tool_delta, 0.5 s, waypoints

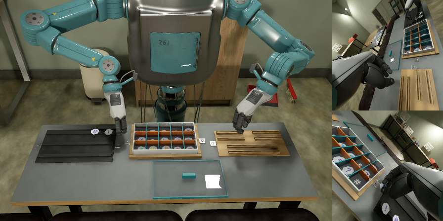R -150 735 743, 0 100 -2, 18 -2 -98, 9, tips 15 37 123, 23 60 125, 6 62 125. L 257 666 689, 0 100 0, 75 0 67, 12, tips 13 -33 124, 21 -61 125, 4 -61 125. Base. Camera 784, 1 66 75, 100 -1 0

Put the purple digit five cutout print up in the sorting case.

R594529503500501473491t501510497i499496499m500495498 L500500500500500500501t500500500i500500500m500500500 B500500500
